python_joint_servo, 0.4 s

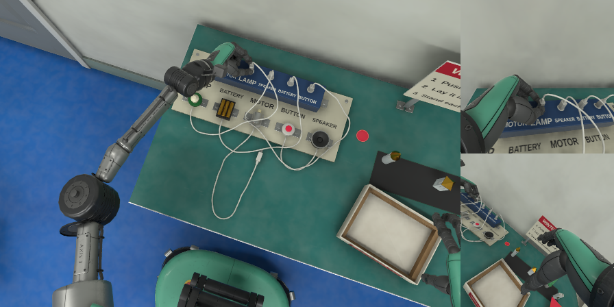R joints 111 104 -67 136 -92 62 -152, 436 -313 295, 34 6 -94, 92 16 34, 96, tips 15 -12 123, 21 106 124, 4 106 125, -13 107 122, -28 104 102. L joints 80 32 -67 56 86 -33 36, 766 137 69, 16 -68 -71, -98 -18 -5, 0, tips 17 -37 124, 16 -57 125, 6 -45 63, -10 -43 56, -22 -42 51. Torso joints 185. Base. Camera 366 48 994, 17 7 -98, 31 -95 -1
right.servo_j([1.934, 1.808, -1.166, 2.373, -1.614, 1.080, -2.654])
right.gripper.move(0.096)
right.move_thumb(0.015, -0.012, 0.123)
right.move_index(0.021, 0.106, 0.124)
right.move_middle(0.004, 0.106, 0.125)
right.move_ring(-0.013, 0.107, 0.122)
right.move_little(-0.028, 0.104, 0.102)
left.servo_j([1.394, 0.552, -1.167, 0.970, 1.498, -0.578, 0.622])
left.gripper.move(0.000)
left.move_thumb(0.017, -0.037, 0.124)
left.move_index(0.016, -0.057, 0.125)
left.move_middle(0.006, -0.045, 0.063)
left.move_ring(-0.010, -0.043, 0.056)
left.move_little(-0.022, -0.042, 0.051)
torso.move(0.185)
base.move(0.000, 0.000, 0.000)

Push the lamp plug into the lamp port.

right.servo_j([1.932, 1.801, -1.166, 2.369, -1.617, 1.082, -2.653])
left.servo_j([1.378, 0.541, -1.171, 0.955, 1.491, -0.562, 0.603])
left.move_thumb(0.019, -0.067, 0.109)
left.move_index(0.022, -0.025, 0.108)
left.move_little(-0.021, -0.041, 0.051)
